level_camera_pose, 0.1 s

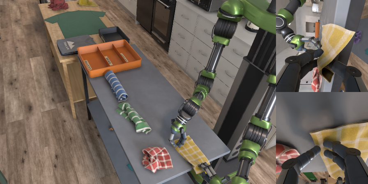R 282 1062 778, 5 95 -31, 94 6 33, 5, tips 0 -12 145, 12 11 147, -12 11 146. L 397 1066 644, -43 7 90, 3 100 -6, 0, tips 0 5 141, 12 -5 144, -12 -6 144. Base. Camera 1083, 4 65 76, 100 -5 0
R571765444505595469594506533005t500500500i500500500m500500500 L599766411457507590503600494000t500500500i500500500m500500500 B500500500

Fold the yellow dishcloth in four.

R571766444505595469594505533010i500508503 Lt500480487i500517491m500517491
